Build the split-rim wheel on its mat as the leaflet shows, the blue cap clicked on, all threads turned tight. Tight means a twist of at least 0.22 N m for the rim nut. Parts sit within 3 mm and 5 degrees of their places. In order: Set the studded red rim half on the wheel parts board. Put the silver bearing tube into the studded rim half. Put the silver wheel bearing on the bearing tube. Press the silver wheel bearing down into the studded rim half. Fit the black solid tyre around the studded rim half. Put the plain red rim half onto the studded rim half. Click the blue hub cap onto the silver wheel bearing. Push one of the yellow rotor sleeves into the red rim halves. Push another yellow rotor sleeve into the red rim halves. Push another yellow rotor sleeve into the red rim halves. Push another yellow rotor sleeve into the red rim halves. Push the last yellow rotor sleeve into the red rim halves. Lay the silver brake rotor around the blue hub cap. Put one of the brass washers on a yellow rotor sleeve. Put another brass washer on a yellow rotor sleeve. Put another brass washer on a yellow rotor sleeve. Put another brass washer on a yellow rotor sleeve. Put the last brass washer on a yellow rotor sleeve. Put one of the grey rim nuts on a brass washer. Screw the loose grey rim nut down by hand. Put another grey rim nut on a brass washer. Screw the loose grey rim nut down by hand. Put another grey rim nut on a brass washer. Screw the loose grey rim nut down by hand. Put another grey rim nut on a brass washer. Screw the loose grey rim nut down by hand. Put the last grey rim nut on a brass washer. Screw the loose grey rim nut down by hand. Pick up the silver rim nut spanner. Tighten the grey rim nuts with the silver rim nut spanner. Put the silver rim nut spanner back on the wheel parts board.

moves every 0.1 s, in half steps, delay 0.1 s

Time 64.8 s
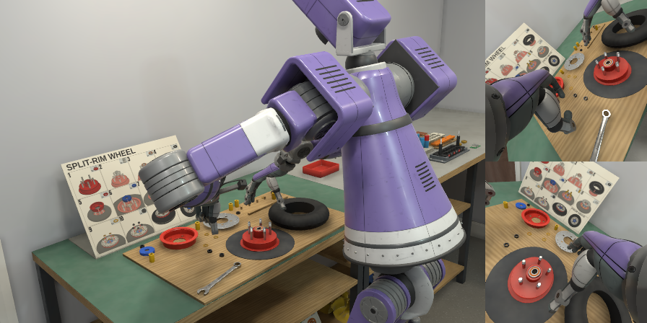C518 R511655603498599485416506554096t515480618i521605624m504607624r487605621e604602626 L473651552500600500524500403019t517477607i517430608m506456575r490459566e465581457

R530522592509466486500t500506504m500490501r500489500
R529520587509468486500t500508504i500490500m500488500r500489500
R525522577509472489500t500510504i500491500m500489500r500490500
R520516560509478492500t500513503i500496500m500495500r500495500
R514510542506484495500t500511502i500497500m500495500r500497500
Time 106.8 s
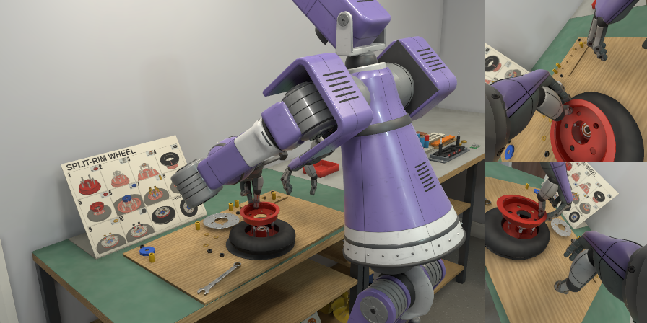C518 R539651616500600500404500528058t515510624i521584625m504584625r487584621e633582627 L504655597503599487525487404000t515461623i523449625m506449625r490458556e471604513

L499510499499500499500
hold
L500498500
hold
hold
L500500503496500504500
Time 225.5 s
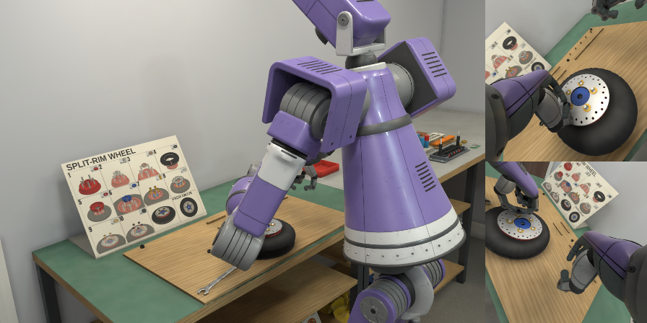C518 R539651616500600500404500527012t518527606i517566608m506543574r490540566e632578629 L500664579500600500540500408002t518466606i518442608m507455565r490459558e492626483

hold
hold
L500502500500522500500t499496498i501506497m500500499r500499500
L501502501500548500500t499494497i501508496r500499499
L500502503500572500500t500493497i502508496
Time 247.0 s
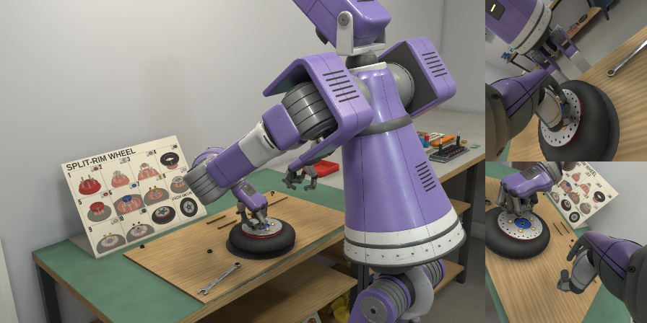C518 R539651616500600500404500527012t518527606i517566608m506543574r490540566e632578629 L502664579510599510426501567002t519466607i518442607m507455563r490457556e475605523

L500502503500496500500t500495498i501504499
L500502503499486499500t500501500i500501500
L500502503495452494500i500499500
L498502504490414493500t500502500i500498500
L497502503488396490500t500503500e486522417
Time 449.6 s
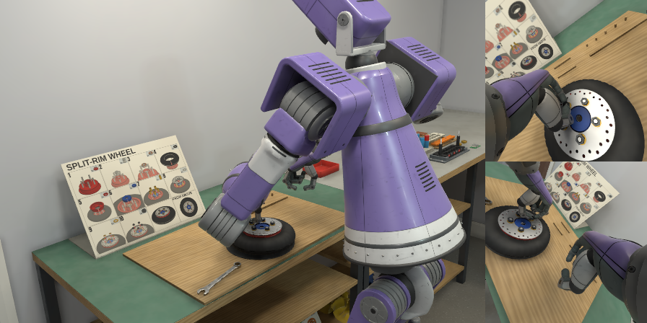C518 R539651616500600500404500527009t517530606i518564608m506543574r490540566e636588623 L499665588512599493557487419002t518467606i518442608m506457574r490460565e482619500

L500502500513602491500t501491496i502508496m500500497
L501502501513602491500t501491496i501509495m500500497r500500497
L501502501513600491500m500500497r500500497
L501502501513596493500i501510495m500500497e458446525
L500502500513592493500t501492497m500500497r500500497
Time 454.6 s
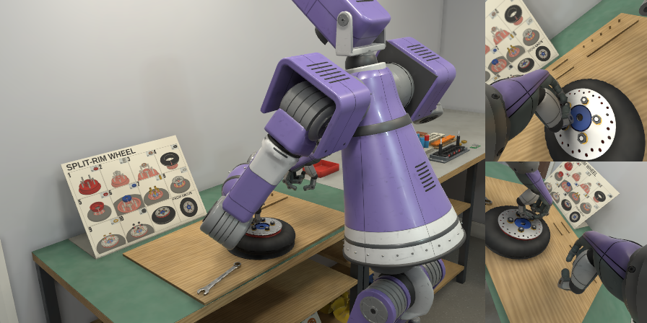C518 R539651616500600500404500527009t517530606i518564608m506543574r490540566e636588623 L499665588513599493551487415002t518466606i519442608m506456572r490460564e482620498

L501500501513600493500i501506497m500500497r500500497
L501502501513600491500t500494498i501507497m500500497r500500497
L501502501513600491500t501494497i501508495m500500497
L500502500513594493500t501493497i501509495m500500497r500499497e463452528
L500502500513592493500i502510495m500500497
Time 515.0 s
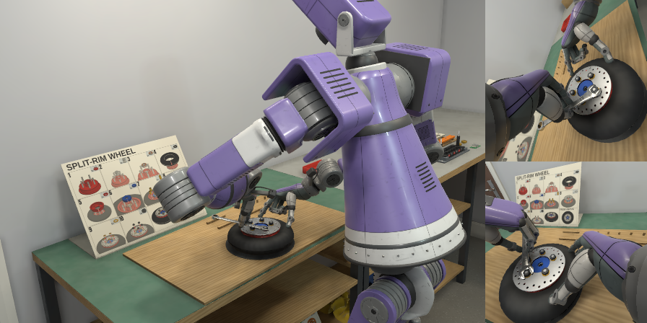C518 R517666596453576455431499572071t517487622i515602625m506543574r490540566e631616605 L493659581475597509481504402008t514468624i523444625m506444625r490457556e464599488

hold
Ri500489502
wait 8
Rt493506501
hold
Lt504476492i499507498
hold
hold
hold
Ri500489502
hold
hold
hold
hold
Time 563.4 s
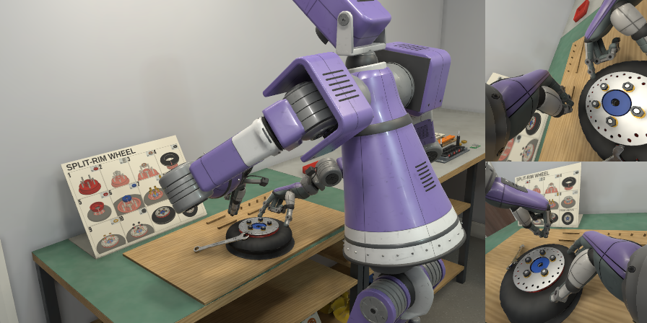C518 R516665597452575455430499572064t515491623i515598626m506543574r490540566e630615606 L486657596475597506492504400000t515458624i524449626m506450625r490459561e465600501

Ri500496501
hold
hold
hold
Ri499497500
hold
hold
hold
Rt498502500
Ri499496501
Ri499495501
hold
hold
Ri500494501
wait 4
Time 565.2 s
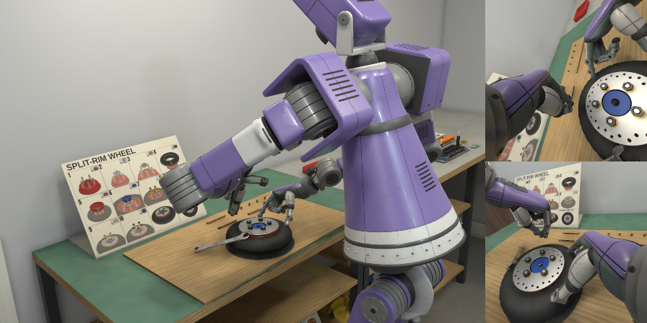C518 R516665597452576455430498572065t516490622i516597626m506543574r490540566e630615606 L486657596475597506492504400000t515458624i524449626m506450625r490459561e465600501

hold
hold
hold
hold
hold
hold
hold
Rt499502500
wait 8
Rt500502500
hold
hold
Rt500502501
hold
hold
hold
hold
hold
hold
Le513522493
Le527544486
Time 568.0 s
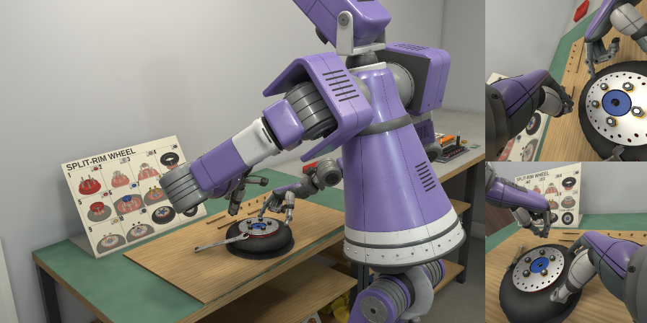C518 R516665597452575455430499572064t516491623i516597626m506543574r490540566e630615606 L486657596475597506492504400000t515458624i524449626m506450625r490459561e466602500

Le539554483
Rt500501500 L500500500e544556486
Le549556488
Rt501501500 Le551556491
Ri499494501 Le557554494
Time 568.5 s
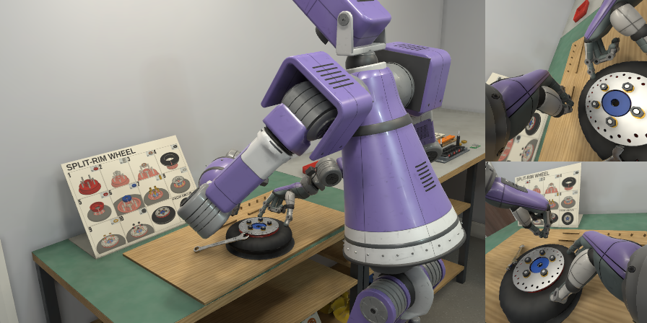C518 R516665597452576455430498572064t516491622i516597626m506543574r490540566e630615606 L486657596476597506492504400000t515458624i524449626m506450625r490459561e478616496

L500500500e561550498
Le565548503
Le547532503
Ri499495501
hold
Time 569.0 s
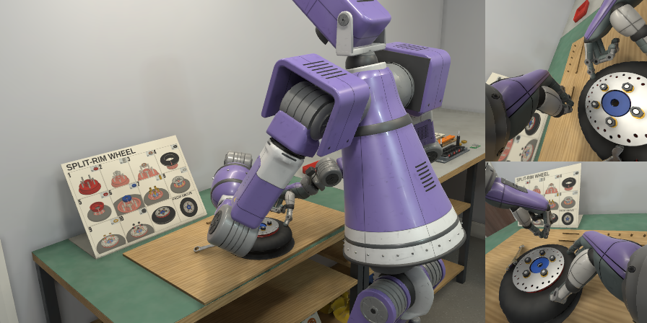C518 R516665597452575455430498572064t517491622i515596626m506543574r490540566e630615606 L486657596476597506492504400000t515458624i524449626m506450625r490459561e490625496

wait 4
Ri499496501
Rt501501500 Lm500501499
L496500493502500496500t500499500i500500499m500498500r500500501
Ri500497500 L491500484503500489500t500506500i501493500m500492500r500501503
Ri499498500 L484502471508498482500t500512500i502488500m500487500r500501505
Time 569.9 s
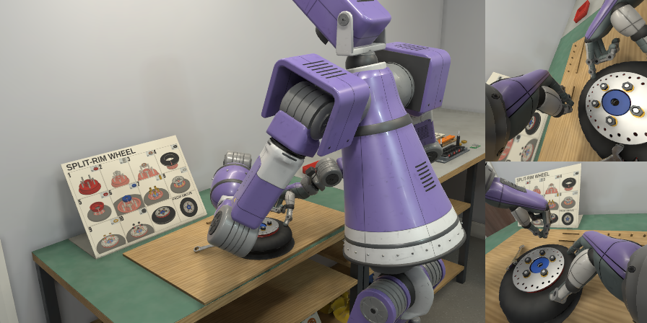C518 R516665597452575455430498572063t518492622i515596626m506543574r490540566e630615606 L486657594479597507492505400000t515459624i524448625m506448625r490459562e489625494

Rt498498501i499499500 L479500462511498476500t500513500i500488500m500487500
L476502454512500472500
Rt498500500 L474500451513500469500t500504500i499496500
Ri499499500 L472502449513500467500
Rt498501500 L472502449514502468500
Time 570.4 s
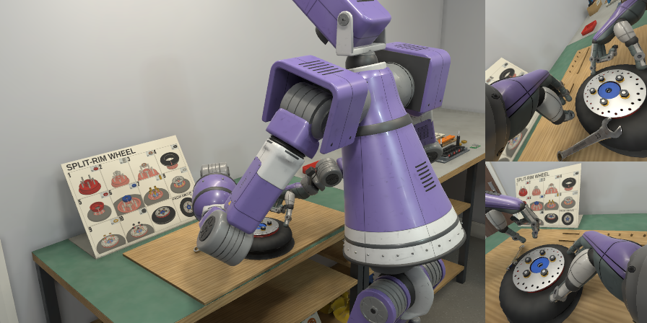C518 R516665597452575455430498572065t517490623i515597626m506543574r490540566e630615606 L480657583504598518496518402021t515471624i524435625m506435625r490460566e485620478

Rt498501500i499500500 L471504448514502468500
Rt498502500 L472504449514502468500
L476510454514504471500
Ri500500499 L480520461511504476500
L487528477508502485500
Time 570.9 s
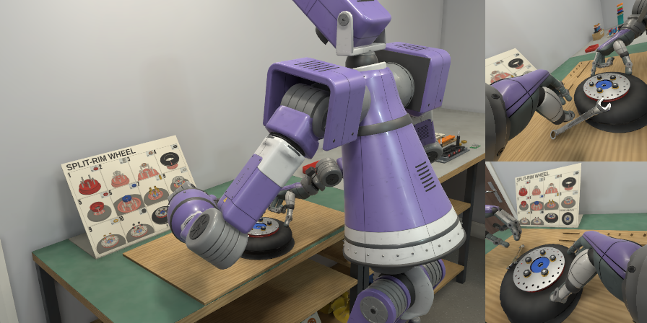C518 R516665597452575455430498572065t516491623i515598626m506543574r490540566e630615606 L475659571529591529499530405021t515471624i524435625m506435625r490460566e483615465

L495532491
Rt498502500 L501522499500500497500
Ri500498501 L501510499
Rt497502500i500497501
Ri500496501
Ri500495501
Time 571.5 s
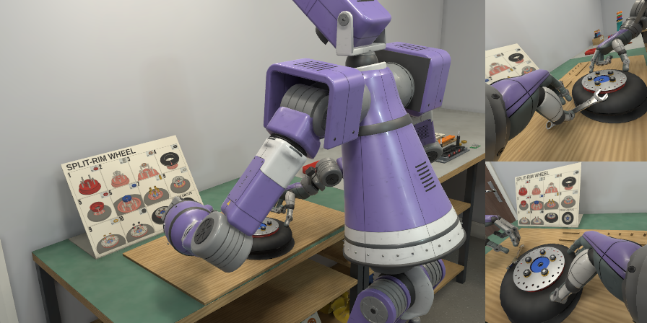C518 R516665597452575455430499572065t516491622i516598625m506543574r490540566e630615606 L474663569532590530500532405021t515471624i524435625m506435625r490460566e485616466

hold
Ri500495501
Ri500494501
Ri500494502
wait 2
Ri499495501
hold
Ri499497500
Ri499498500
hold
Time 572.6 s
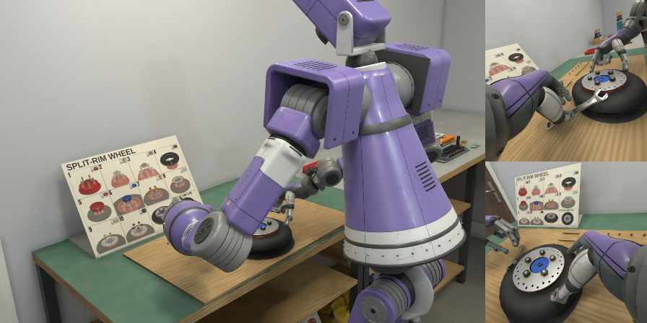C518 R516665597452575455430499572064t516491622i515597626m506543574r490540566e630615606 L474663569532590530500532405021t515471624i524435625m506435625r490460566e485616466

Ri500499500
Rt498501500i499499500
hold
Rt498501500
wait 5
Rt499501500
hold
hold
Ri500499500
hold
hold
Ri500498500
hold
Ri499497501
Rt499501500
Ri499496501
hold
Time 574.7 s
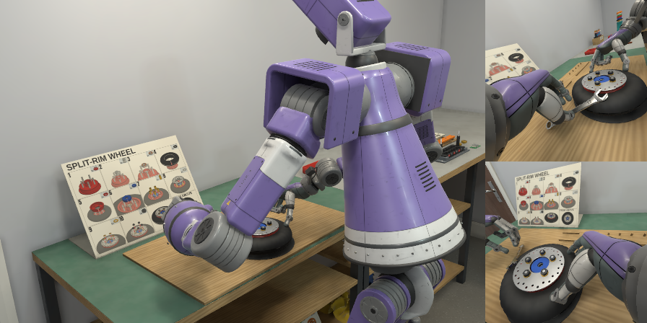C518 R516665597452575455430498572064t516491622i515597626m506543574r490540566e630615606 L474663569532590530500532405021t515471624i524435625m506435625r490460566e485616466

hold
hold
Rt500501501
hold
hold
Rt500502500
Rt500501500
hold
Rt500501500i499497500
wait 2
Rt501501500
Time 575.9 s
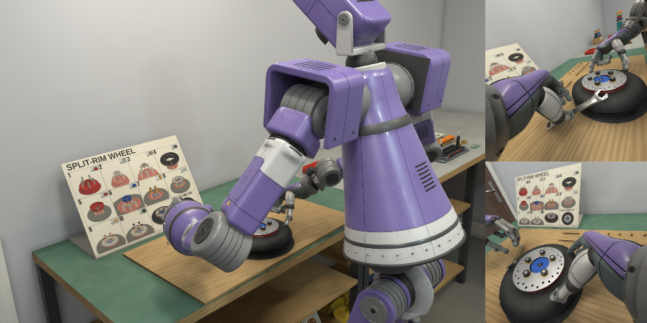C518 R516665597452576455430498572064t517491622i515597626m506543574r490540566e630615606 L474663569532590530500532405021t515471624i524435625m506435625r490460566e485616466

Ri499496501
hold
Ri500495501
hold
Ri499495501
Ri499495501
Ri499494501
hold
hold
Ri499495501
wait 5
Ri499496500
hold
hold
Ri499496501
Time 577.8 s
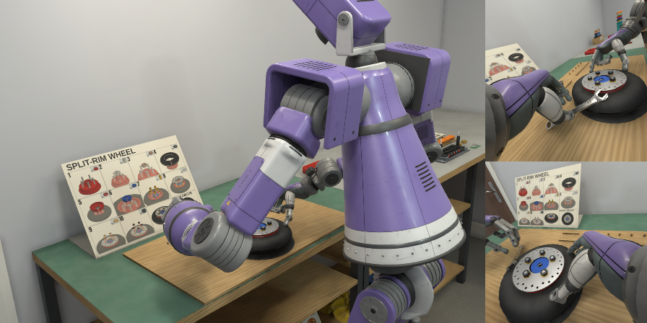C518 R516665597452575455430498572064t518491622i515597626m506543574r490540566e630615606 L474663569532590530500532405021t515471624i524435625m506435625r490460566e485616466

hold
Ri499495501
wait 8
Ri499496501
hold
hold
hold
Ri499497500
L501508501
Ri499498500 L505520506
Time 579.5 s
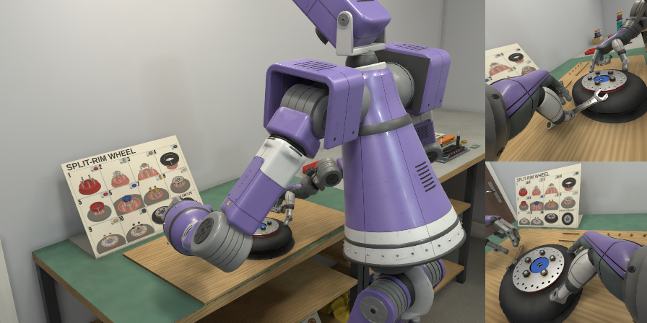C518 R516665597452575455430498572064t518491622i515597626m506543574r490540566e630615606 L474664570532590530500532405021t515471624i524435625m506435625r490460566e485616466

L508526509
L508524509
L505518506501500501500
L504516504
L504512504
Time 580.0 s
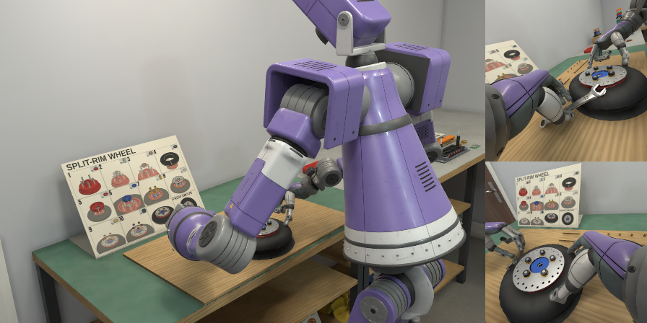C518 R516665597452575455430498572064t518491622i515597626m506543574r490540566e630615606 L476669571532590531500532405021t515471624i524435625m506435625r490460566e487619468

hold
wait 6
Ri500497500 Lt500499500
Lt500495500i500505500m500505500
Ri500497501
Lt500496500i500505500m500505500
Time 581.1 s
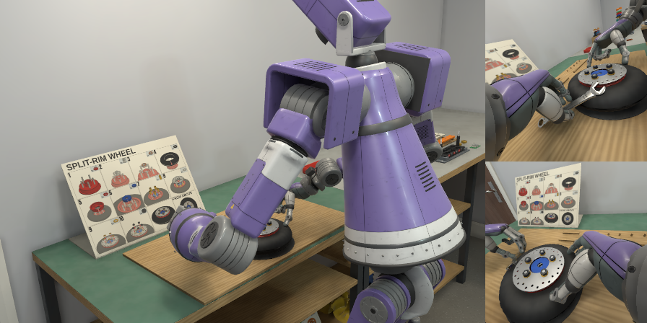C518 R516665597452575455430498572064t518491622i516597625m506543574r490540566e630615606 L476670572532590531500532405015t515468624i524439625m506438625r490460566e488620469

Ri499496501 Lt500496500i500505500m500505500
Lt500496500i500505500m500505500
Lt500501500i500505500m501500500
Lt500494498i499502499m500502498
Lt501485495i498505498m500506497r500500497
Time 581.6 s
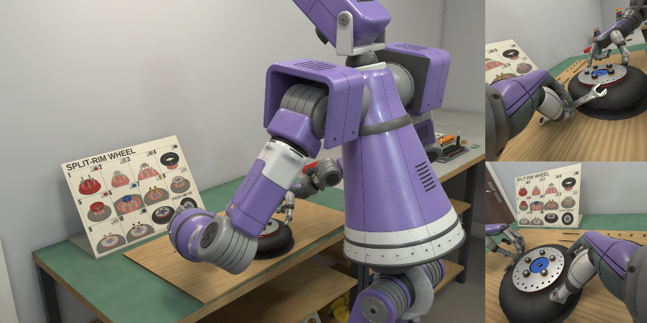C518 R516665597452576455430498572064t518491622i516597626m506543574r490540566e630615606 L476670572532590531500532405011t515468625i524443626m507441625r490460566e488620469

Lt503477491i498507496m499510495
Lt503478492i498509497
Li498510496m499510495r500500497
hold
L500498500r500500497
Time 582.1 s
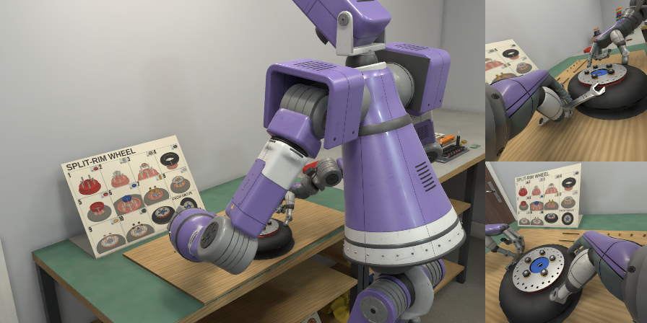C518 R516665597452575455430498572064t518491622i516597626m506543574r490540566e630615606 L476670572532590531500532405008t515465624i523442625m506442625r490460561e488620469

Ri499497500 L500494500r500499497
L499490499
L499486499m500510496r500499497
Ri499497501 L500484500
Ri499496501 L500486500
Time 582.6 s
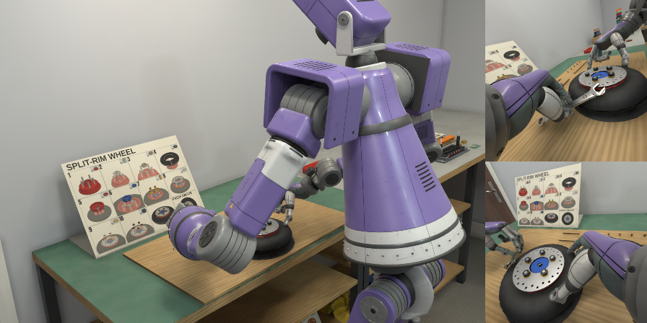C518 R516665597452575455430498572064t518491622i515597626m506543574r490540566e630615606 L476667571532590530500532405008t515465624i523443625m507442625r490459557e487619468

L500490500r500499499
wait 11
Ri500497500
hold
hold
Ri499497501
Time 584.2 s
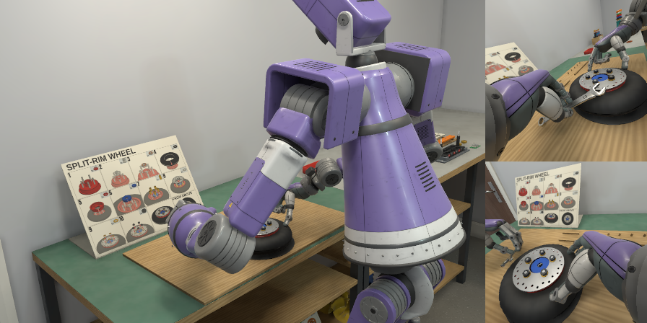C518 R516665597452576455430498572064t518491622i516597626m506543574r490540566e630615606 L476666571532590531500532405008t515465624i523443625m507442625r490458556e486618467

Ri499496501
hold
Ri499495501
hold
hold
hold
hold
Ri499496500
hold
Ri499497500
hold
Ri499496501
hold
Ri499495501
hold
hold
hold
hold
hold
Ri499495501
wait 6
Ri499496500
hold
hold
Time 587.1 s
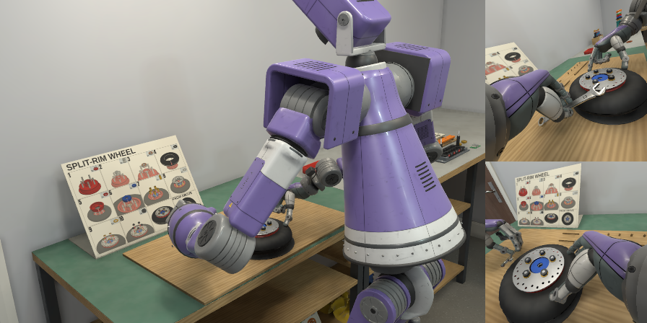C518 R516665597452575455430498572064t518491622i515596626m506543574r490540566e630615606 L476666571532590531500532405008t515465624i523443625m507442625r490458556e486618467

Ri499496501
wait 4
Ri500496501
hold
hold
hold
Ri499497500
Ri499498500
hold
Ri499498500
hold
hold
hold
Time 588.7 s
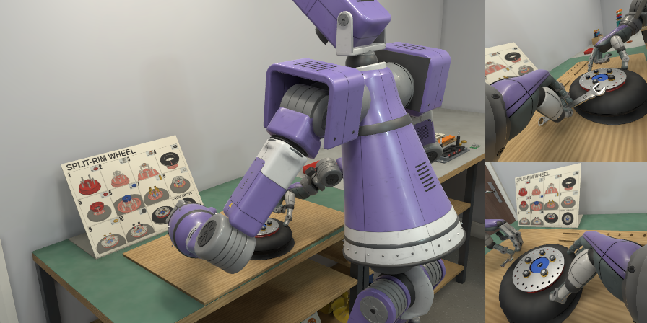C518 R516665597452575455430498572064t518491622i516597626m506543574r490540566e630615606 L476666571532590531500532405008t515465624i523443625m507442625r490458556e486618467

hold
Ri499497501
hold
hold
hold
hold
Ri499498500
hold
Ri499499500
hold
hold
Rt499500500
hold
Ri499499500
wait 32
L499498501
Ri500499500 L499486501
L500472503
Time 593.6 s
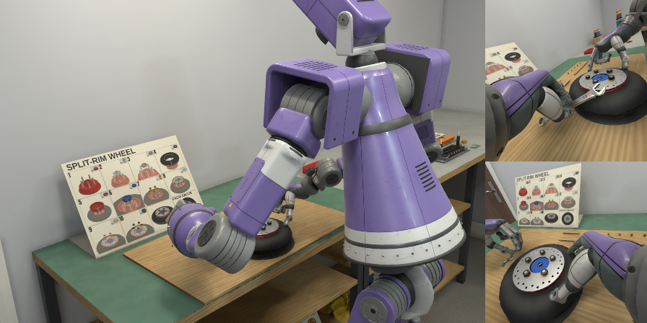C518 R516665597452575455430498572064t518491622i515597626m506543574r490540566e630615606 L476665572532590531500532405008t515465624i523443625m507442625r490458556e486618467

L505466512495500507500
L510470523491498514500
L514478536486498521500
Ri499498500 L517484545483498526500
L518488549482498530500
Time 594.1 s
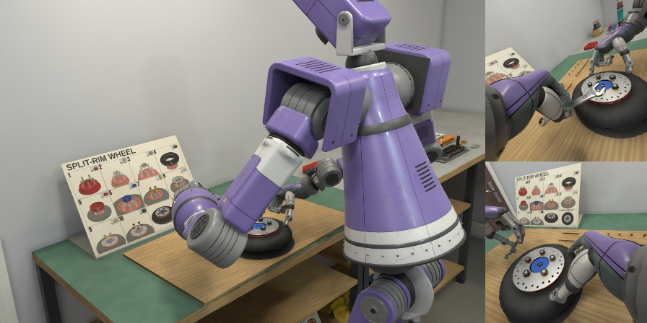C518 R516665597452576455430498572064t518491622i516597626m506543574r490540566e630615606 L479659578518596522497523403008t515465624i523443625m507442625r490458556e482616472

Ri499497501 L518488552482498530500
L518488552483500532500
Ri499496501 L518490549483502532500
L518490546485502531500
Rt499501500 L514492542486502526500
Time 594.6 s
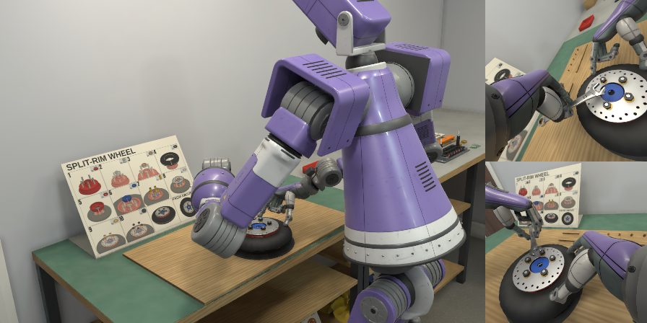C518 R516665597452576455430498572064t518491622i515597626m506543574r490540566e630615606 L483656591490599507493506400008t515465624i523443625m507442625r490458556e483621490

Ri499497500 L509498527491502519500
Ri499498500 L506500516494502511500
L504502507
hold
Ri499497501 L500500500501500501500
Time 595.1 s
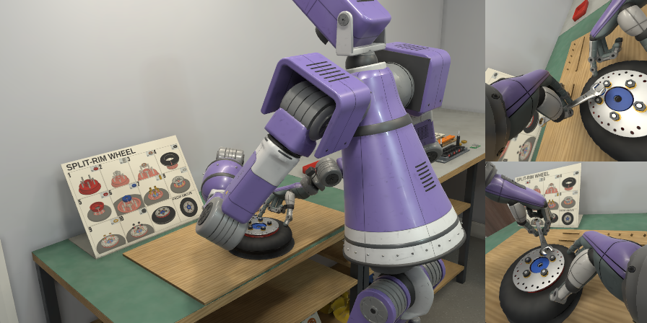C518 R516665597452575455430498572064t518491622i515597626m506543574r490540566e630615606 L484656595481598502491500400008t515465624i523443625m507442625r490458556e484621497

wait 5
Ri500498500
Ri500499500
hold
Ri499499500
hold
hold
Ri499499500
hold
hold
hold
hold
Rt498500500i499498500
hold
hold
Ri499497501
hold
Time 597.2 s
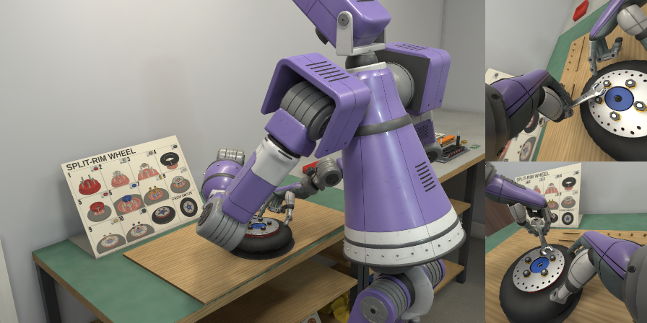C518 R516665597452575455430498572064t517491622i515597626m506543574r490540566e630615606 L484656595480598502491501400008t515465624i523443625m507442625r490458556e484621497

Ri499496501 Lt503480493i499509496m498510495r500499499
hold
hold
Ri500497500 Lt502480493i499510497m500509496
hold
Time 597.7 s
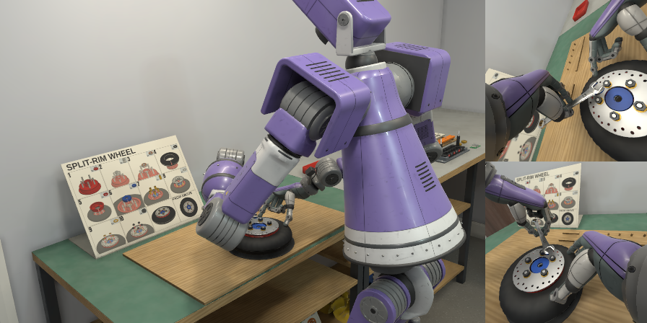C518 R516665597452575455430498572064t517491622i515597626m506543574r490540566e630615606 L484656595480598502491501400008t516465624i524442625m506442625r490457555e484621497

hold
hold
Ri499497501
Ri499496501
hold
hold
Ri499496501
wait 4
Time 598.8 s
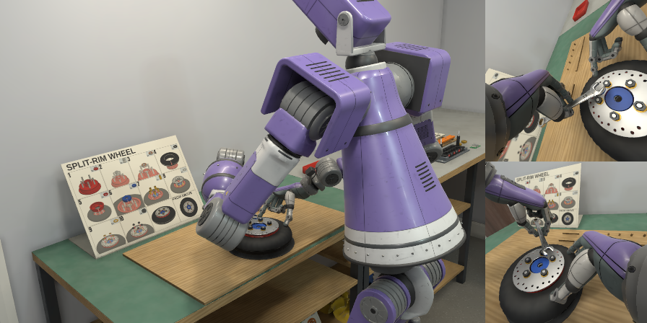C518 R516665597452575455430498572064t517491622i515596626m506543574r490540566e630615606 L484656595480598502491501400008t516465624i525442626m506442625r490457555e484621497

Ri500497500
Ri500498500
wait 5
Lt501480493
hold
hold
Ri499497501
hold
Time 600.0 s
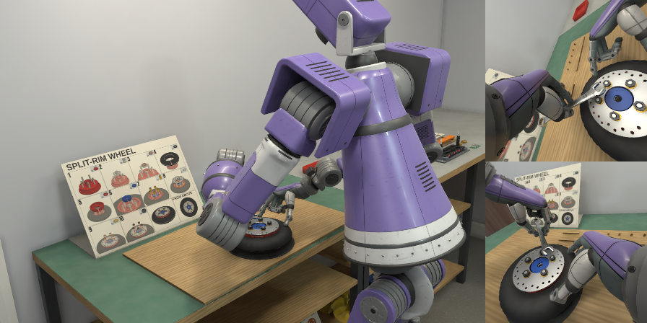C518 R516665597452575455430498572064t517491622i516597626m506543574r490540566e630615606 L484656595480598502491501400008t516465624i525442626m506442625r490457555e484621497

hold
Ri499497500
Ri499498500
Ri499499500
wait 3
Ri499499500
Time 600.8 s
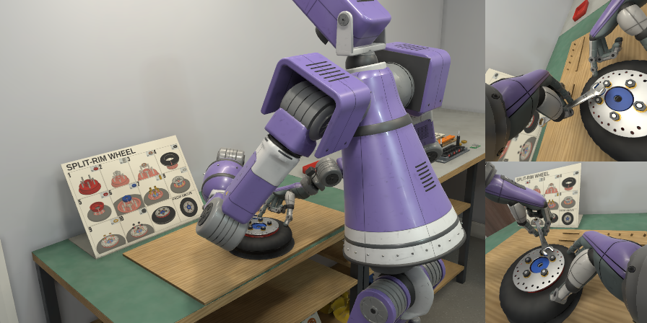C518 R516665597452575455430498572064t517491622i515597626m506543574r490540566e630615606 L484656595480598502491501400008t516465624i525442626m506442625r490457555e484621497

hold
Ri499500500
hold
hold
hold
Lt501480493i497510496m499508497
Ri499501499
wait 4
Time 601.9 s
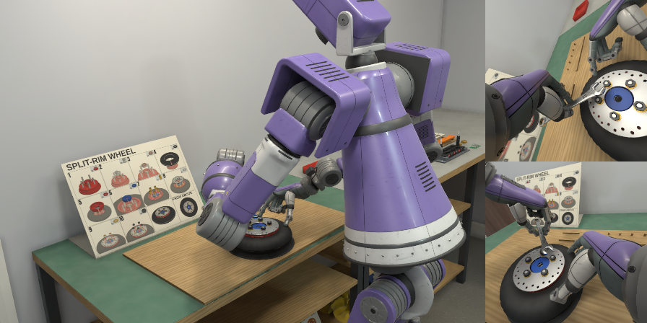C518 R516665597452575455430499572064t517491622i516598626m506543574r490540566e630615606 L484656595480598502491501400008t515465624i524442625m506441626r490457555e484621497

Ri499499500
hold
Ri500498501
Ri500497501
Ri500496501
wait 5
Ri499496501
hold
hold
Ri499496501
hold
hold
Ri500497500
Ri500498500
Ri499499500
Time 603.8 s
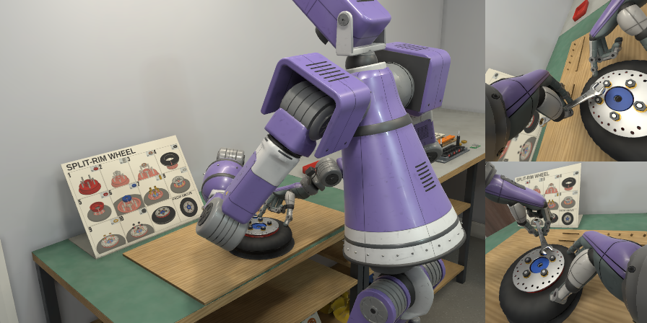C518 R516665597452575455430498572064t517491622i515597626m506543574r490540566e630615606 L484656595480598502491501400008t515465624i524442625m506441626r490457555e484621497

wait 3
Lt501481493i498511495m500509496
hold
Ri500499500
hold
Ri499500500
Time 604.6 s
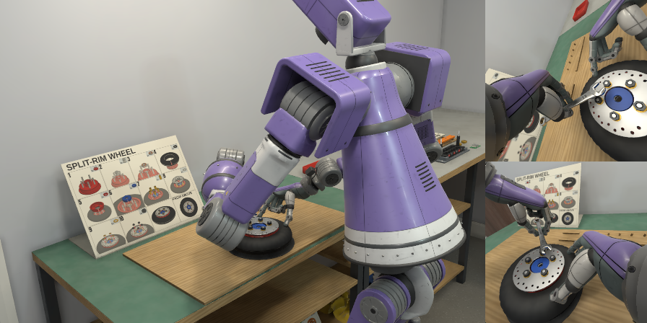C518 R516665597452575455430498572064t517491622i515597626m506543574r490540566e630615606 L484656595480598502491501400008t514465624i524443625m506441626r490457555e484621497

Ri499500500
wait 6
Ri500501499
hold
hold
Ri499500500
Ri499499501
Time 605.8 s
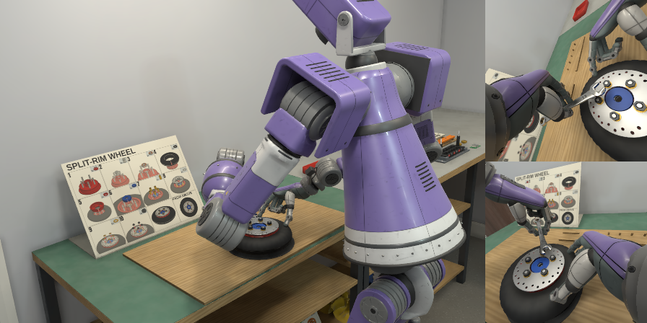C518 R516665597452575455430499572064t517491622i516599625m506543574r490540566e630615606 L484656595480598502491501400008t514465624i524443625m506441626r490457555e484621497

Ri499498501
Ri499497501
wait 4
Ri500499500
Lt503481493i498510497m499510496
Ri499499500
hold
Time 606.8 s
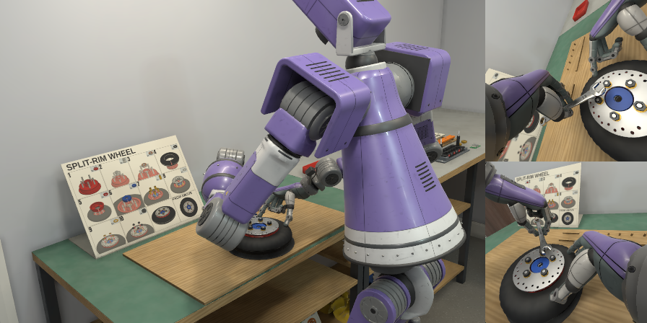C518 R516665597452575455430499572064t517491622i516598626m506543574r490540566e630615606 L484656595480598502491501400008t515465624i523442625m506442626r490457555e484621497

hold
hold
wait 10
Lt501481493i499511496
hold
hold
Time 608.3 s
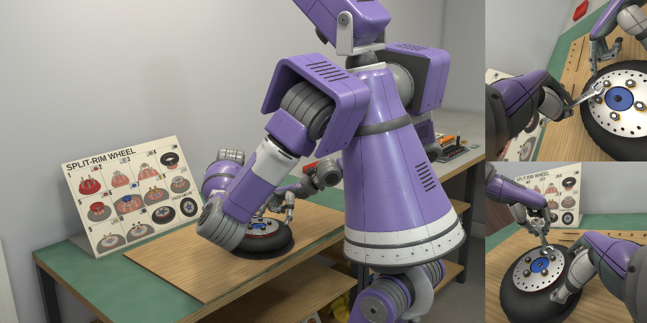C518 R516665597452575455430499572064t517491622i515598626m506543574r490540566e630615606 L484656595480598502491501400008t515465624i524442626m506442626r490457555e484621497

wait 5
Ri500498500
hold
hold
hold
hold
Ri499497501
Ri499496501
hold
Ri499496501
hold
Ri499496501
hold
